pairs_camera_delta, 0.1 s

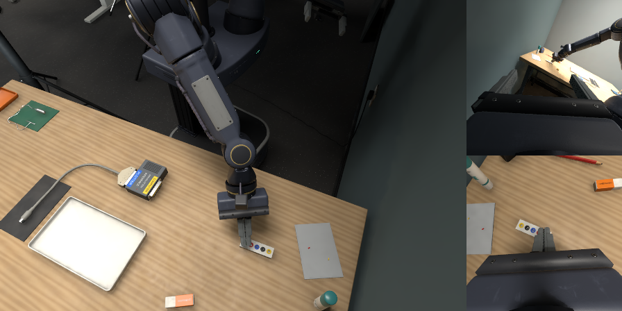R 29 199 669, 8 95 30, -99 10 -4, 1. L 286 -409 879, -17 85 -50, -94 -29 -17, 110. Camera 695, -2 -57 -82

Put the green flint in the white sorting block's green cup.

R: position x=-1 y=+0 z=+1 rotation rx=+0.0 ry=+0.0 rz=+0.2 grip=-1 | L: position x=+0 y=+0 z=+0 rotation rx=-0.1 ry=+0.0 rz=+0.0
